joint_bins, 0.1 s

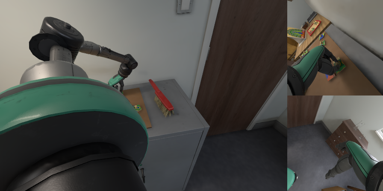R joints 109 96 -60 138 -82 94 -138, 320 -301 1205, 0 0 -100, 100 0 0, 96, tips 15 -12 123, 21 106 124, 4 106 125, -13 107 122, -28 104 102. L joints 5 109 -38 82 89 -83 137, 225 707 932, 0 1 -100, 86 -50 -1, 2, tips 15 -32 124, 16 -55 126, 6 -44 71, -10 -40 63, -21 -40 57. Torso joints 289. Base. Head 60 35. Camera 79 76 1359, 36 71 -60, 86 -50 -7

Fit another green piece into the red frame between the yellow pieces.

128 128 128 128 128 128 128 255 128 128 128 128 128 128 128 128 128 128 128 128 128 128 128 131 132 126 130 131 126 127 0 128 128 128 128 128 128 128 128 128 128 128 128 128 128 128 128 128 128 128 128 128
